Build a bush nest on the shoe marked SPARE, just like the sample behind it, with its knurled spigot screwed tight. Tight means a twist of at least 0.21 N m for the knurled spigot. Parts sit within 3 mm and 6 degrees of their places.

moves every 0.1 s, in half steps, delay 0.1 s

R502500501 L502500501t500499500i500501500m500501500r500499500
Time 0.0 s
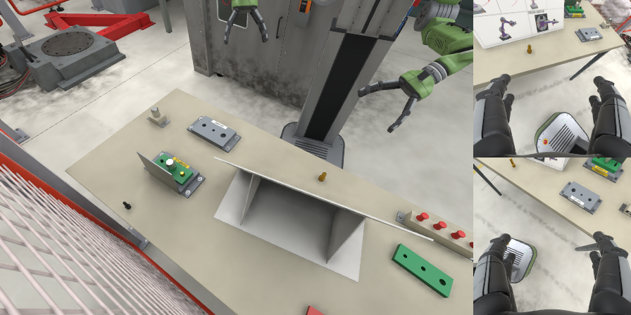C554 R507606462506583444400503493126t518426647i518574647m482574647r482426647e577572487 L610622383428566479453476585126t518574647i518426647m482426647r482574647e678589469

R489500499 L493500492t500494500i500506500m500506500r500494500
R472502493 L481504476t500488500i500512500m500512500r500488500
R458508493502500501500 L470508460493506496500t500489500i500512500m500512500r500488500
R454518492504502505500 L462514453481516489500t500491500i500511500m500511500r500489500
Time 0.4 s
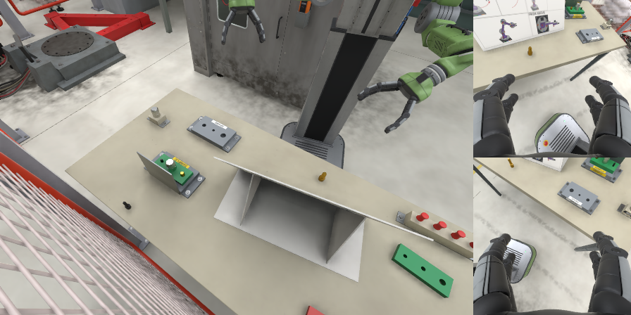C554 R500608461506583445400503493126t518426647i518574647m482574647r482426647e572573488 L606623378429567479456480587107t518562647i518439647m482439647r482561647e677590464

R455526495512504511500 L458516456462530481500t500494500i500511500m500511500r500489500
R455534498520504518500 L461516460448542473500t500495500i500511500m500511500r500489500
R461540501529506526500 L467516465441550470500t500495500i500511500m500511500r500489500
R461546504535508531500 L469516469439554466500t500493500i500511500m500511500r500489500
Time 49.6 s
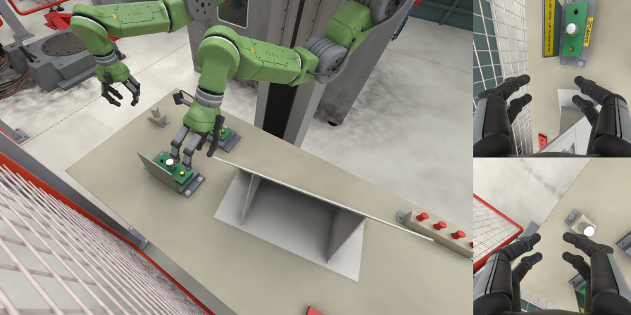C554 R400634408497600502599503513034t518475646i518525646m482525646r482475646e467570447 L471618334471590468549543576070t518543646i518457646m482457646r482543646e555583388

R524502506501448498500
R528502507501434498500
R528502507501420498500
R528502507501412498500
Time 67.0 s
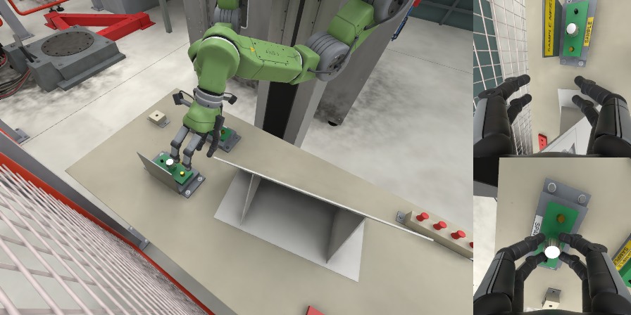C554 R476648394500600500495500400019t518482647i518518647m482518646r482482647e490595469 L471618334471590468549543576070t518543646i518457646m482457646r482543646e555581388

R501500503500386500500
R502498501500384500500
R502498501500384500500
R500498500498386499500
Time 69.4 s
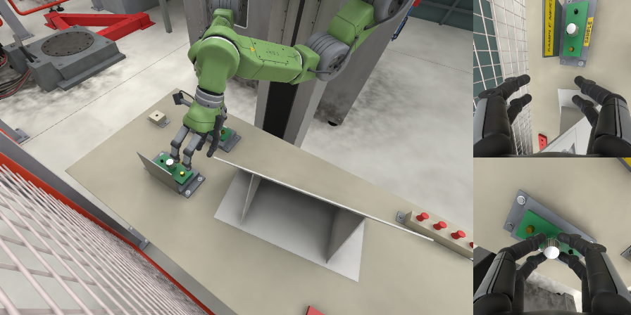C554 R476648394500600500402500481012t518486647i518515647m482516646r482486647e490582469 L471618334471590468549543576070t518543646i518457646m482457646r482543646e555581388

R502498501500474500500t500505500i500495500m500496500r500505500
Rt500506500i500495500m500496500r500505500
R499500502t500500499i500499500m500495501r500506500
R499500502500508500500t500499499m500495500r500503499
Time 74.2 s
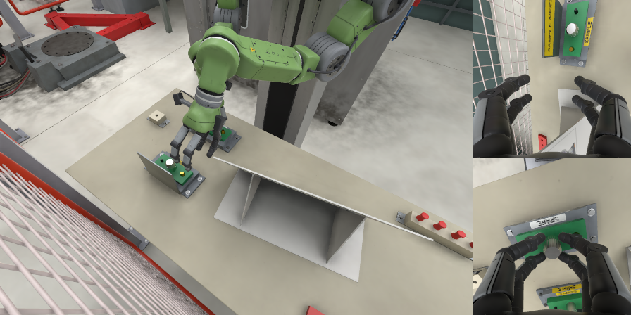C554 R476648394500600500581500442019t518482646i518518646m482517646r482482647e490594469 L471618334471590468549543576070t518543646i518457646m482457646r482543646e555581388

R502500501500386500500
R503500504500384500500
R501498503500384500500
R500498500500384500500
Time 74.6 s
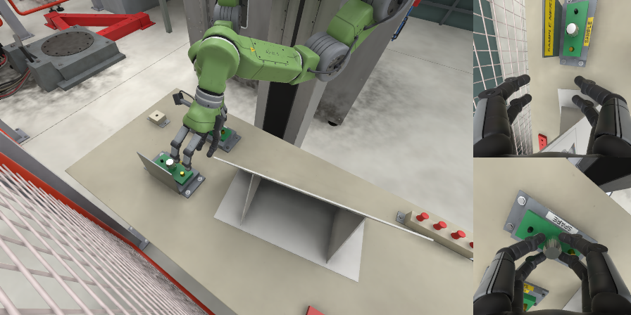C554 R476648394500600500598500520019t518482646i518518646m482517646r482482647e490593470 L471618334471590468549543576070t518543646i518457646m482457646r482543646e555581388

R500500500500386500500
R502500501500386500500
R501500503500384500500
R502498501498384499500
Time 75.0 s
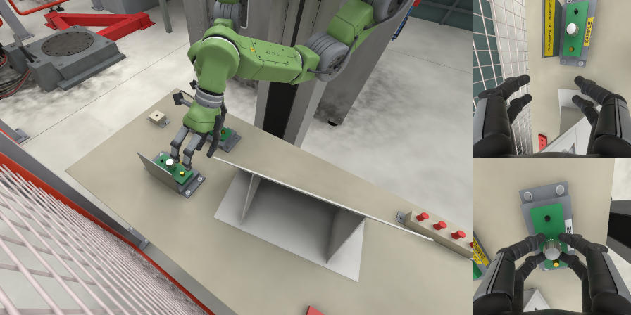C554 R476648394500600500551500586019t518482646i518518646m482517646r482482647e490591469 L471618334471590468549543576070t518543646i518457646m482457646r482543646e555581388

R501500503498386499500
R502498501500386500500
R502500501500384500500
R500498500500384500500
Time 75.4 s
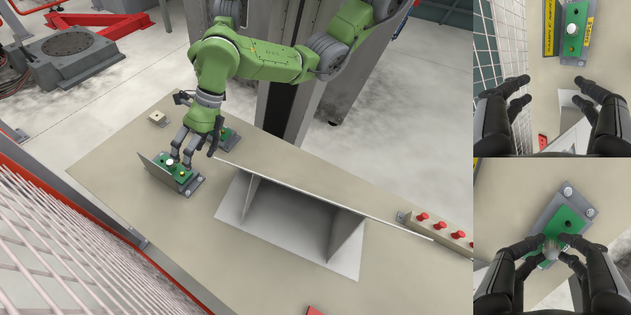C554 R476648394500600501472500596019t518482646i518518646m482517646r482482647e490589469 L471618334471590468549543576070t518543646i518457646m482457646r482543646e555581388

R500498500498386499500
R502500501498386499500
R502500501500384500500
R501500503499384502500t500503500i500498500m500498500r500503500
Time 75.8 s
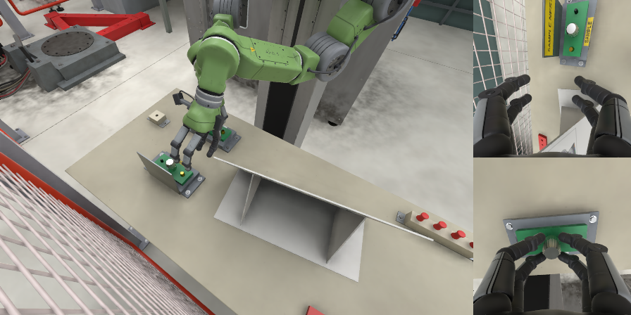C554 R476649394500600500410500544019t518482646i518518646m482517646r482482647e490586469 L471618334471590468549543576070t518543646i518457646m482457646r482543646e555581388

R502498501498386499500t500505500i500495500m500496500r500505500
R501498503500394500500m500496500r500505500
R499498502500432500500t500505500i500495500m500496500r500505500
R502500501500472500500t500505500i500495500m500495500r500505500
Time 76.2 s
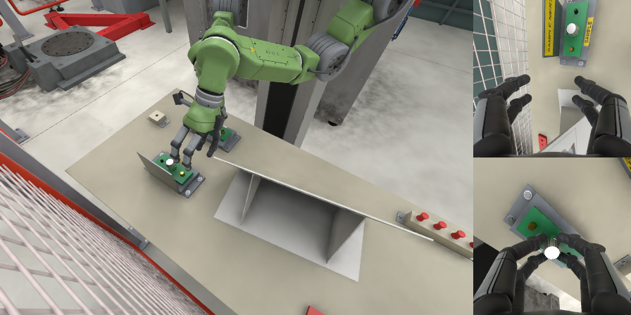C554 R476648394500600500405500469010t518487646i518514646m482514646r482487647e490584470 L471618334471590468549543576070t518543646i518457646m482457646r482543646e555581388

R502500501t500499500i500495500r500505500
Ri500498500m500495500r500505500
R499500502500508500500i500501500m500495500r500506500
R501500503500548500500m500495500
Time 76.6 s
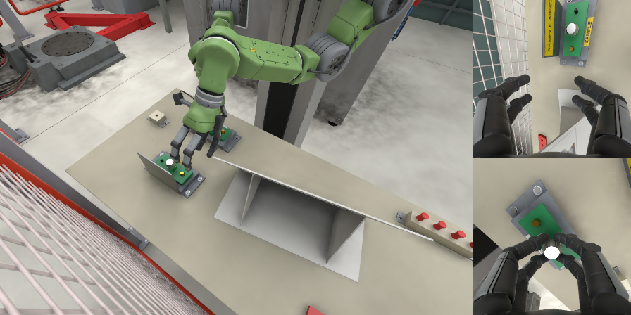C554 R476648394500600500407500464007t519487647i518511647m482509647r482491647e490584470 L471618334471590468549543576070t518543646i518457646m482457646r482543646e555581388

R502500501500590500500t500506498i500491497m500493497r500509496
R502500501500610500500t500517493i500475488m500478488r500522487
R500500500500614500500t500526486i500464477m500466476r500533476
R500498500500616500500t500526484i500462473m500463472r500537472
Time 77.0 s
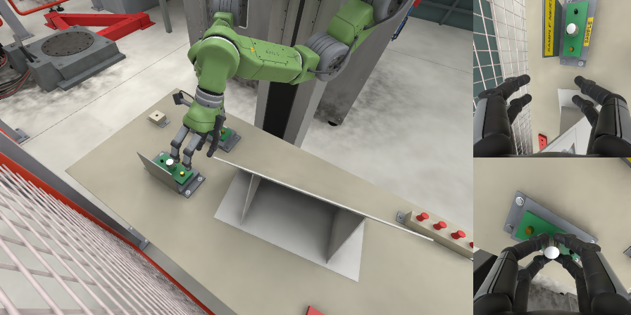C554 R476649394500600500403500525000t519492645i518507646m482506646r482495646e490586470 L471618334471590468549543576070t518543646i518457646m482457646r482543646e555581388

R502498501499618502500t499523486m500463473
R502498501499616502500
R500498500499614502500
R500498500500616500500
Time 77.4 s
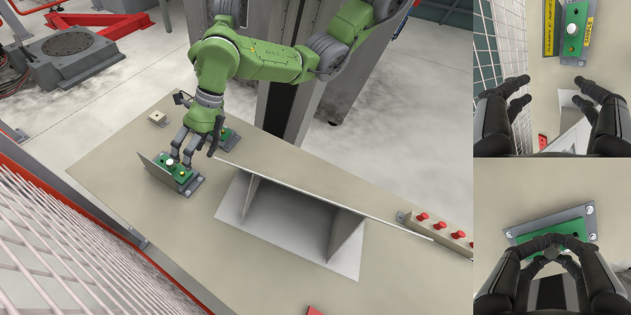C554 R476649394501600500453500588000t520496643i518506646m482505645r482496645e490589470 L471618334471590468549543576070t518543646i518457646m482457646r482543646e555581388

R500498500499616502500
R498498499499616502500
R498498499501616503500
R498498499502616501500
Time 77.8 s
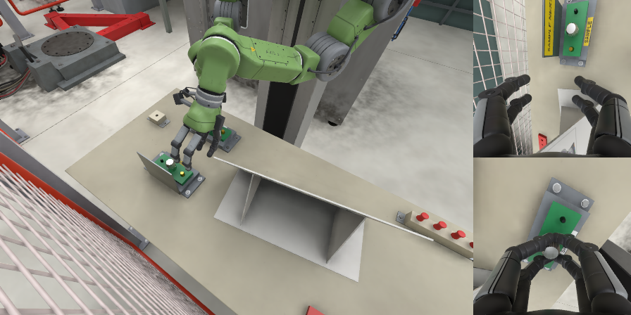C554 R477649394501600500534500594000t519497643i518506645m482506645r482496645e490591470 L471618334471590468549543576070t518543646i518457646m482457646r482543646e555581388

R498498499500616500500
R497498501500616500500
R497498501502616501500
R497498501502616501500
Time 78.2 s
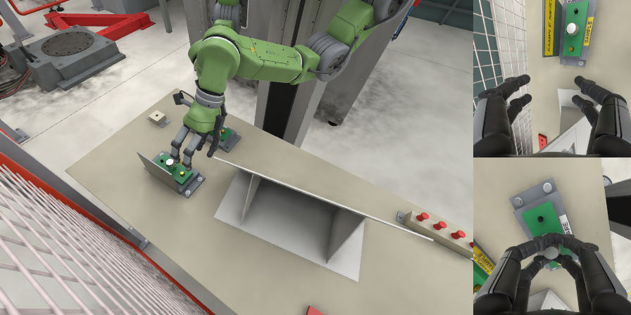C554 R477649394501600500593499538000t519497643i518506645m482506645r482496645e490593470 L471618334471590468549543576070t518543646i518457646m482457646r482543646e555581388

R496498503501614503500
R496498503501614503500
R496498503500616500500
R497498505500616500500
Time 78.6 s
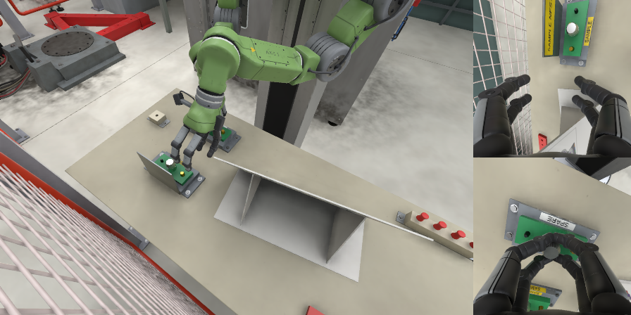C554 R477649394500600500586500449000t519497643i518506646m482506645r482496645e490595469 L471618334471590468549543576070t518543646i518457646m482457646r482543646e555581388

R497498505500616500500
R497500505500616500500
R499500506500616500500
R500500504500616500500
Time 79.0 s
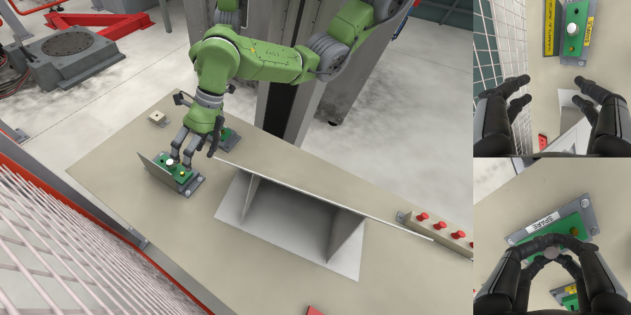C554 R476649394500600499530500404000t519497643i518506646m482506645r482496645e490597469 L471618334471590468549543576070t518543646i518457646m482457646r482543646e555581388

R500500504501616498500t499519488i500464474m500464474r500535474
R500500504501616498500t499512493i500473483m500473483r500526483
R502500505500608500500t499497500i500494496m500494496r500505496
R502498505500570500500t499487503i500509501m500510501r500488501
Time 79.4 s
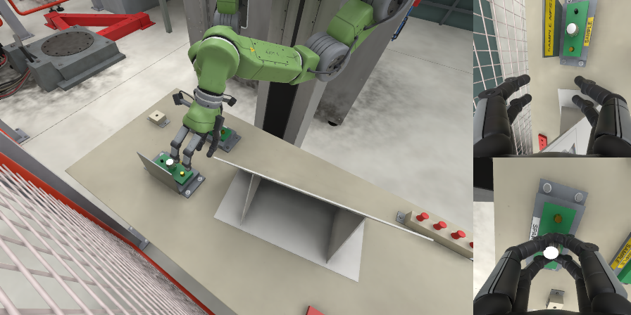C554 R476649394500600500442500418000t519496643i518506645m482506646r482496645e490598469 L471618334471590468549543576070t518543646i518457646m482457646r482543646e555581388

R502498505500528500500t499487503i500511501m500511501r500487501
Rt499489503i500512501r500487502
R503500504t500494502i500507501
R502500501500492500500t500498500i500502500
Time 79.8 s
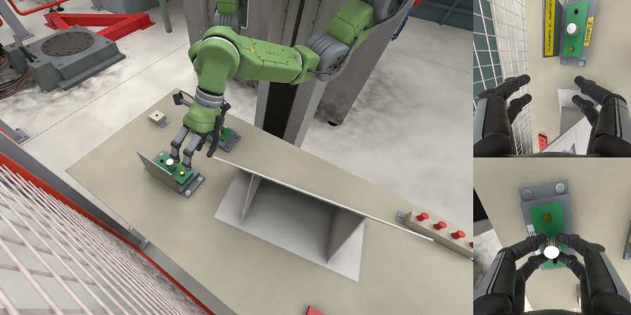C554 R476649394500600500433500426019t518482647i518518646m482517647r482483646e490598469 L471618334471590468549543576070t518543646i518457646m482457646r482543646e555581388

R502500501500454500500r500499500
R502500501500412500500t500501499
R502500501500388500500t500501500
R500500500500384500500
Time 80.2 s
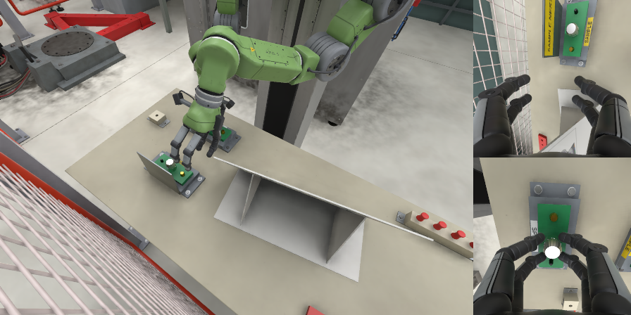C554 R476649394500600500468500405020t518482646i518518646m482517647r482482646e490598469 L471618334471590468549543576070t518543646i518457646m482457646r482543646e555581388

R499498502500384500500
R501498503500384500500
R502498501500384500500
R502500501500384500500
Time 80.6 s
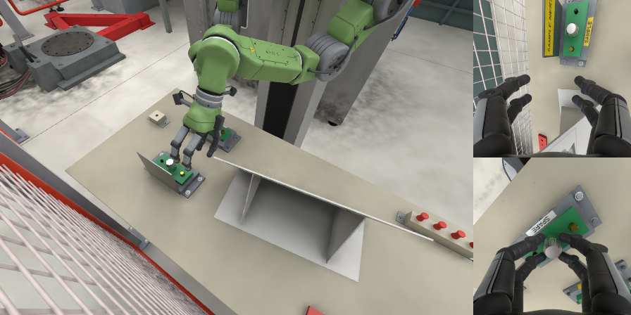C554 R476649394500600500549500413019t518483646i518518646m482517647r482482646e490596469 L471618334471590468549543576070t518543646i518457646m482457646r482543646e555581388

R502500501500384500500
R502500501500384500500
R502500501500386500500
R500498500500384500500
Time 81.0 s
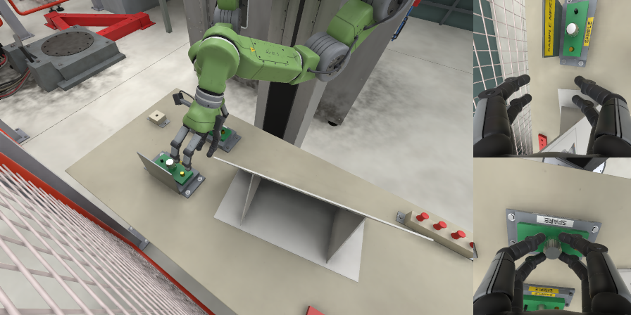C554 R476649394500600500599500488019t518483646i518518646m482517647r482482646e490595469 L471618334471590468549543576070t518543646i518457646m482457646r482543646e555581388

R501500503500384500500e501484503 Le500502500
R502498501500384500500
R501500503500384500500
R500500500498384499500
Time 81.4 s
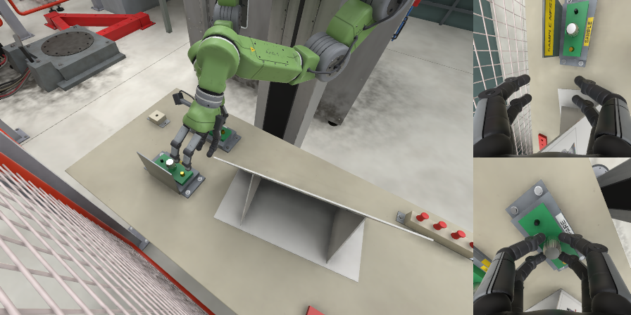C554 R476649394500600500582500557019t518483646i518518646m482517647r482482646e490592469 L471618334471590468549543576070t518543646i518457646m482457646r482543646e555581388

R500498500498384499500
R501498503500384500500
R502498501499384502500
R502500501499384502500
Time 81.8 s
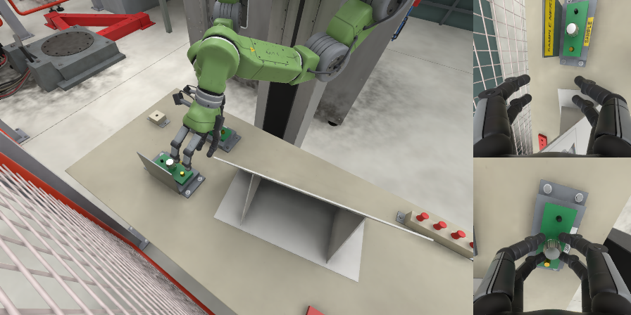C554 R476649394500600501513499599019t518483646i518518646m482517647r482482646e490590469 L471618334471590468549543576070t518543646i518457646m482457646r482543646e555581388

R502500501500384500500
R501500503500384500500
R501498503498384499500
R500498500498384499500
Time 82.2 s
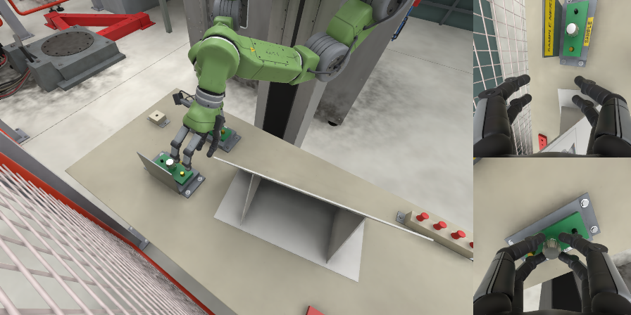C554 R476649394500600500435500576019t518483646i518518646m482517647r482482646e490588470 L471618334471590468549543576070t518543646i518457646m482457646r482543646e555581388

R502500501500384500500
R502500501500384500500t500503500i500498500m500497500r500502500
R501500503500384500500t500505500i500496500m500495500r500504500
R500498500500392500500t500505500i500496500m500495500
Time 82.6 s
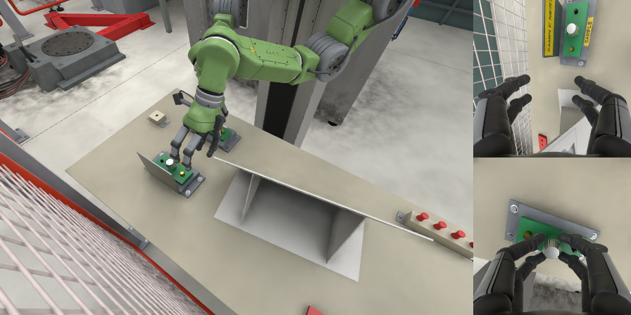C554 R476649394500600500400500503017t518484647i518517646m482516647r482483646e490586470 L471618334471590468549543576070t518543646i518457646m482457646r482543646e555581388

R500498500500430500500t500505500i500496500m500495500r500504500
Rt500505500i500496500m500495500r500504500
Rt500499500i500496500m500495500r500504500
Ri500495500m500495500r500504500
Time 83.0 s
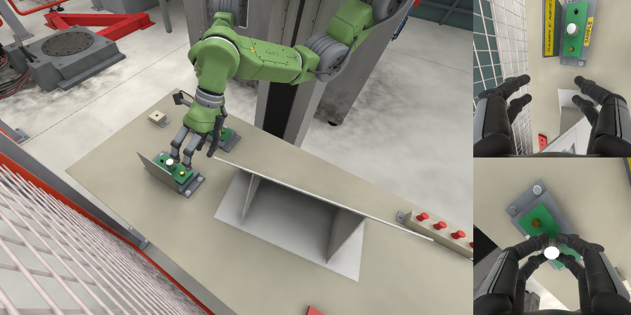C554 R476649394500600500407500463007t519489647i518512646m482510647r482488646e490585469 L471618334471590468549543576070t518543646i518457646m482457646r482543646e555581388

R501500503500508500500i500495500m500494499r500504500
R501500503500546500500i500499500r500502500
R502500501500588500500t500511495i500486493m500485492r500514493
R502500501500612500500t500521490i500473484m500473483r500526485
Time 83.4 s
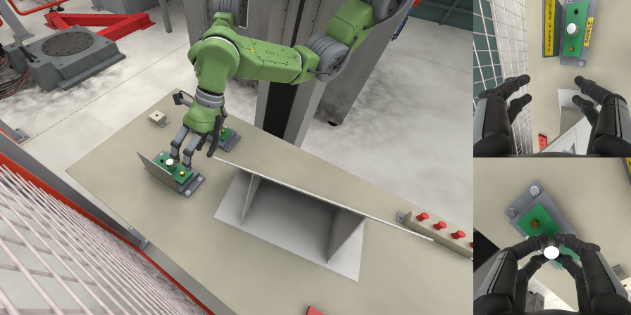C554 R476649394500600500401500483006t519487647i518509647m482507647r482491647e490586469 L471618334471590468549543576070t518543646i518457646m482457646r482543646e555581388

R502498501500616500500t500528484i500464474m500463472r500537474
R503498502500616500500m500464474
R502498501499616502500
R503498499499616502500
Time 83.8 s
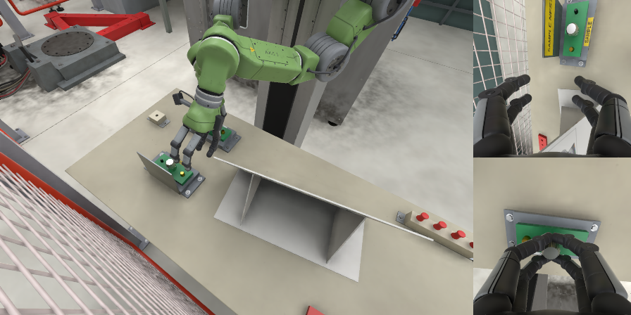C554 R476649394500600500421500561000t520496643i518506645m482503645r482493645e490589470 L471618334471590468549543576070t518543646i518457646m482457646r482543646e555581388

R503498499500616500500t499520487
R501498498500616500500t499498504i500498502m500501502r500502502
R501498498500616500500
R500500500500616500500t499500502r500503501
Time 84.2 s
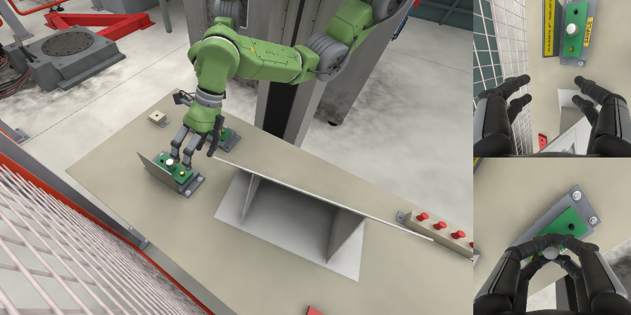C554 R477649394501600500503500600000t519494647i518507647m482505647r482493647e490591470 L471618334471590468549543576070t518543646i518457646m482457646r482543646e555581388

R500502500500616500500t499507496i500487494m500487494r500512494
R499502502502616501500t499519489i500472483m500472483r500527483
R499502502502616501500t499528482i500461471m500461471r500539471
R499502502500616500500i500460470m500461470r500539471
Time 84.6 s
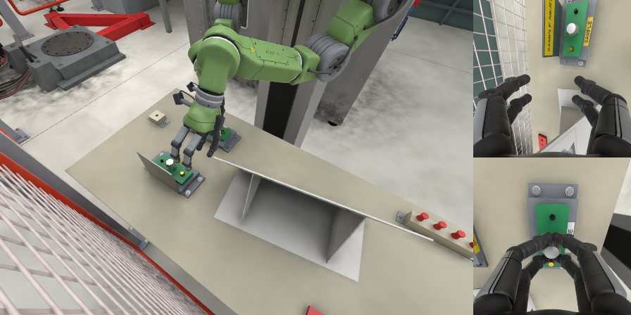C554 R477649394500600500576500565000t519495646i518506647m482505646r482494646e490593470 L471618334471590468549543576070t518543646i518457646m482457646r482543646e555581388

R499502502500616500500m500461471
R499502502500618500500
R499502502502616501500
R498502503502616501500
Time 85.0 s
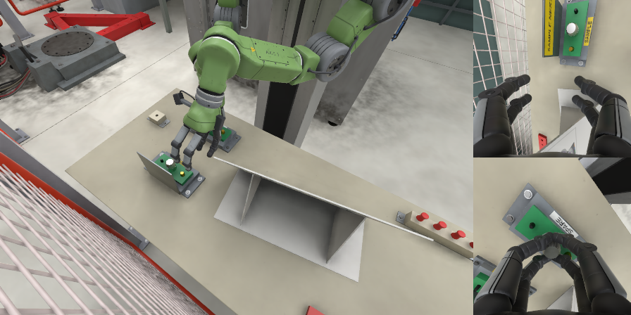C554 R477649394500600499600500498000t520496646i518506647m482504646r482494646e490594469 L471618334471590468549543576070t518543646i518457646m482457646r482543646e555581388

R498502503500616500500
R498502503500616500500
R498502503500616500500
R498502503500618500500
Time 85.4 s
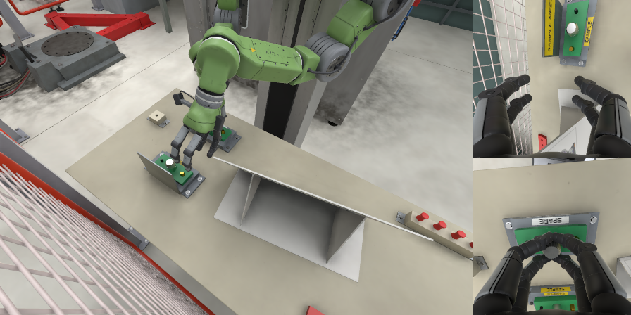C554 R477649394500600499566500425000t520497646i518506647m482504646r482494646e490596469 L471618334471590468549543576070t518543646i518457646m482457646r482543646e555581388

R498502503501618498500
R500502504501616498500
R500502504502616501500i500461471m500462471r500538472
R500502504502616501500t499516489i500471480m500472481r500528481
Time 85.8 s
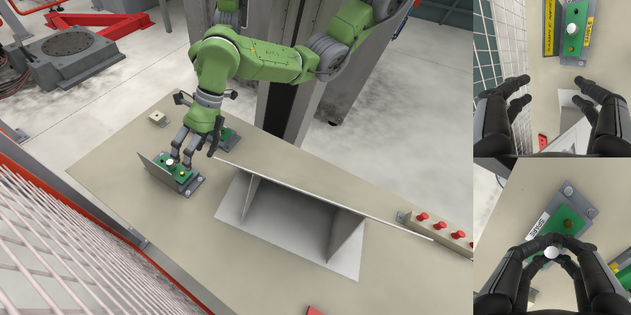C554 R476649394500600500488500401000t519497645i518506647m482504646r482494646e490597469 L471618334471590468549543576070t518543646i518457646m482457646r482543646e555581388

R500502504500608500500t499500497i500493494m500494494r500507494
R500502504500570500500t499487501i500509500m500511500r500491500
R501500503500528500500t499486502i500511501m500513501r500489501
R501498503i500511502m500513502r500488502
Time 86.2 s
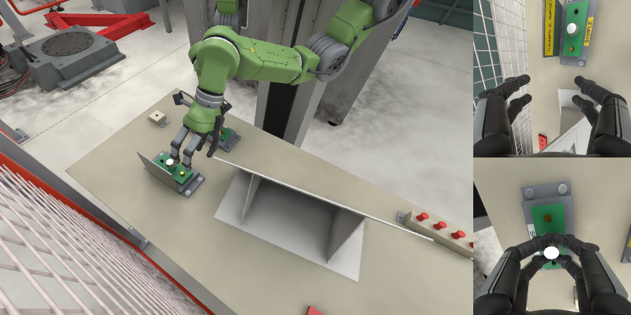C554 R476649394500600501432500426002t519490645i518508645m482508645r482491645e490598469 L471618334471590468549543576070t518543646i518457646m482457646r482543646e555581388

Ri500510501m500509501
R501500503500492500500i500504500m500503500r500497500
R502500501500454500500i500501500
R502500501500410500500i500499500m500499500r500501500
